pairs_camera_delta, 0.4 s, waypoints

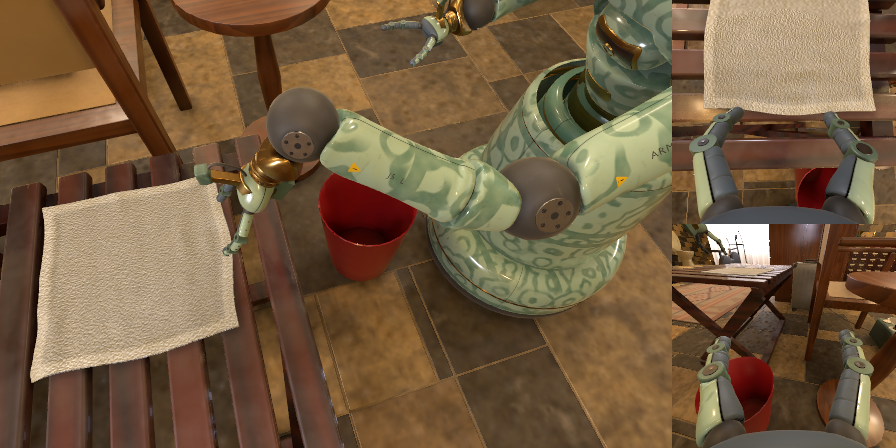R 118 -332 712, -88 45 -17, -48 -81 34, 83, tips 0 -50 96, 0 49 97. L -132 -2 462, -59 51 62, -24 -85 47, 64, tips 0 38 97, 0 -37 96. Camera 996, 1 -48 -88

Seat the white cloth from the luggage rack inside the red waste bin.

R: position x=+0 y=+0 z=+0 | L: position x=-28 y=+27 z=+57 rotation rx=+0.1 ry=-1.2 rz=-1.5 grip=+1 thumb thumb_x=+0 thumb_y=+0 thumb_z=+0 index index_x=+0 index_y=+0 index_z=+0
